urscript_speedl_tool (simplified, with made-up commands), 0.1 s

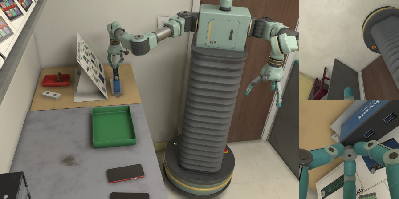R -188 814 1625, -2 100 -1, -89 -3 -46, 16, tips 0 -16 146, 15 7 146, -13 9 146. L 544 670 1101, 0 100 0, -98 0 17, 142, tips 0 82 147, 71 -41 147, -71 -41 147. Base. Camera 929, 2 54 84, 100 -3 0

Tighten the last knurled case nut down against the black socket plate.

right: speedl(in_tool([0.000, 0.000, 0.000, 0.00, 0.00, 0.00]), a=5)
right: rq_move(253)
right: set_thumb([0.000, 0.000, 0.000])
right: set_index([-0.015, 0.003, -0.007])
right: set_middle([-0.014, -0.008, 0.007])
left: speedl(in_tool([0.000, 0.000, 0.000, 0.00, 0.00, 0.00]), a=5)
left: rq_move(0)
left: set_thumb([0.000, 0.000, 0.000])
left: set_index([0.000, 0.000, 0.000])
left: set_middle([0.000, 0.000, 0.000])
set_base([0.000, 0.000, 0.00])
